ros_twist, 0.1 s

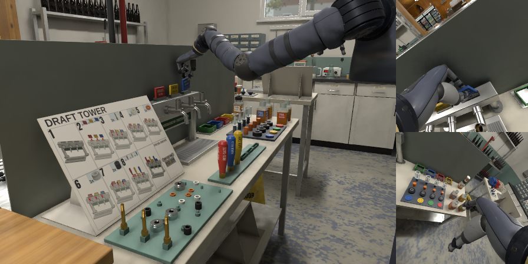R 420 -379 1226, 0 0 -100, 100 0 0, 96, tips 15 -12 123, 21 106 124, 4 106 125, -13 107 122, -28 104 102. L 773 217 1117, 16 -8 -98, -89 -44 -11, 0, tips 15 -37 124, 16 -54 126, 7 -45 63, -10 -43 56, -22 -41 51. Base. Camera -282 1059 1233, 73 -63 -26, -65 -76 0

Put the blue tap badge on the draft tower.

right_twist: {linear: {x: 0.000, y: 0.000, z: 0.000}, angular: {x: 0.00, y: 0.00, z: 0.00}}
right_gripper: {position: 0.096}
right_thumb: {thumb_x: 0.000, thumb_y: 0.000, thumb_z: 0.000}
right_index: {index_x: 0.000, index_y: 0.000, index_z: 0.000}
right_middle: {middle_x: 0.000, middle_y: 0.000, middle_z: 0.000}
right_ring: {ring_x: 0.000, ring_y: 0.000, ring_z: 0.000}
right_little: {little_x: 0.000, little_y: 0.000, little_z: 0.000}
left_twist: {linear: {x: 0.000, y: -0.001, z: -0.022}, angular: {x: 0.00, y: 0.00, z: 0.00}}
left_gripper: {position: 0.000}
left_thumb: {thumb_x: 0.000, thumb_y: 0.000, thumb_z: 0.000}
left_index: {index_x: 0.000, index_y: 0.000, index_z: 0.000}
left_middle: {middle_x: 0.000, middle_y: 0.000, middle_z: 0.000}
left_ring: {ring_x: 0.000, ring_y: 0.000, ring_z: 0.000}
left_little: {little_x: 0.000, little_y: 0.000, little_z: 0.000}
cmd_vel: {linear: {x: 0.000, y: 0.000}, angular: {z: 0.00}}
